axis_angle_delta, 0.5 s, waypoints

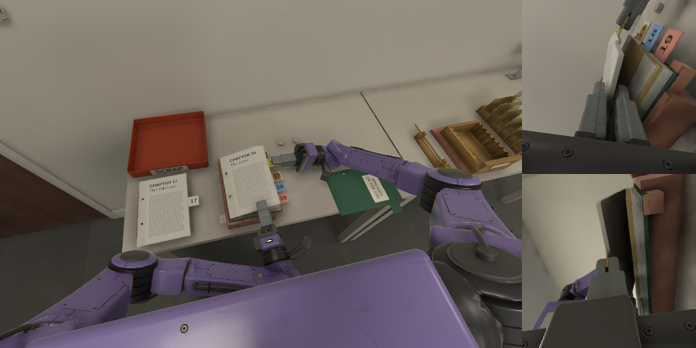R 486 -141 81, -2 99 11, 0 11 -99, 2. L 349 -70 78, 100 3 0, 1 -22 -98, 13. Base. Head -12 60. Camera 115 -14 684, 48 -10 -87, -21 -98 0

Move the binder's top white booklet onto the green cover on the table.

right position: 0.0 0.0 0.0; gripper: 0.0
left position: 0.0 0.0 0.0; gripper: 0.0
base: 0.0 0.0 0.0
